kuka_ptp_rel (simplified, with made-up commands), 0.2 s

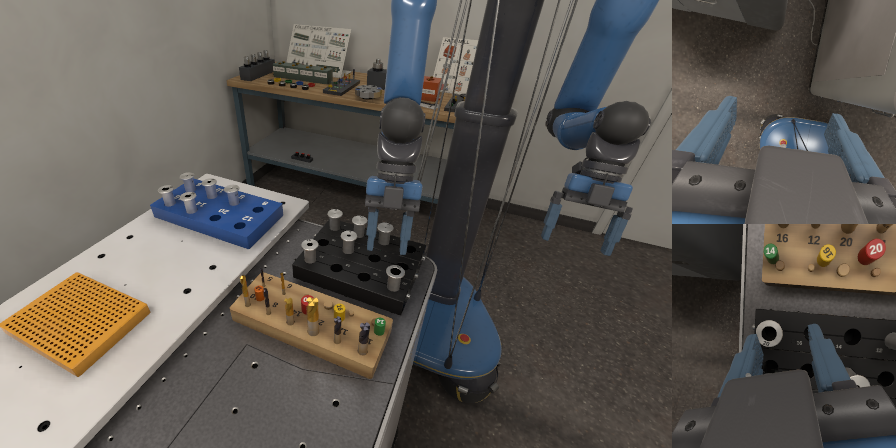R joints -15 11 104 0 -93 0, 558 -87 1019, 37 10 -93, 26 -97 0, 50. L joints 6 -20 135 2 -93 -6, 377 240 1013, 37 0 -93, 1 -100 0, 94. Torso joints 808. Base. Camera 1068 40 1449, -73 -33 -60, -42 91 1

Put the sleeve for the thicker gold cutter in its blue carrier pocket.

R: PTP_REL {A1 -1.95, A2 0.10, A3 -3.87, A4 -0.14, A5 3.88, A6 0.06}
L: PTP_REL {A1 -0.09, A2 -0.08, A3 0.09, A4 -0.05, A5 0.02, A6 0.07}
